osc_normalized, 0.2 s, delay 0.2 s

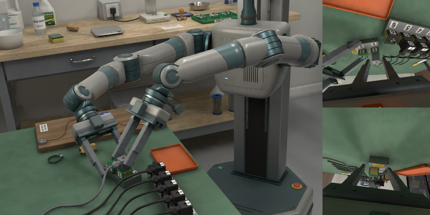R 911 -66 31, 30 74 -60, -92 38 1, 84. L 938 -17 85, 63 -23 -75, 34 94 0, 46. Camera 1761 660 667, -77 -51 -38, -52 85 -6

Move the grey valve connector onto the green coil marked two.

[0.000, 0.000, 0.000, 0.000, 0.000, 0.000, -0.31, 0.000, 0.000, 0.000, 0.000, 0.000, 0.000, 0.28]
